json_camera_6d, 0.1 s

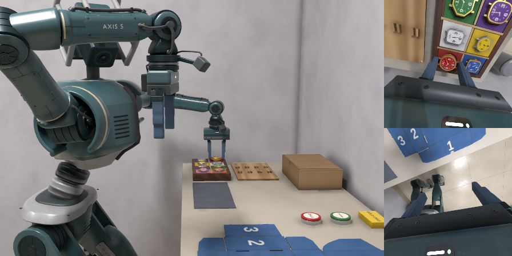R -58 -1 834, 1 99 16, -12 16 -98, 110. L 107 120 1712, 1 99 15, -100 1 -1, 47. Base. Camera 1246, -1 -99 -16
{"right": {"position": [-0.058, -0.001, 0.834], "rotation": [0.993, 0.013, -0.118, -0.119, 0.159, -0.980], "gripper": 0.110}, "left": {"position": [0.107, 0.120, 1.712], "rotation": [0.008, 0.153, -0.988, -1.000, 0.006, -0.007], "gripper": 0.047}, "base": [0.000, 0.000, 0.000]}

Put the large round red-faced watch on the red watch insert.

{"right": {"position": [-0.058, -0.001, 0.834], "rotation": [0.993, 0.013, -0.118, -0.119, 0.159, -0.980], "gripper": 0.110}, "left": {"position": [0.106, 0.128, 1.713], "rotation": [0.016, 0.153, -0.988, -1.000, 0.008, -0.015], "gripper": 0.041}, "base": [0.000, 0.000, 0.000]}
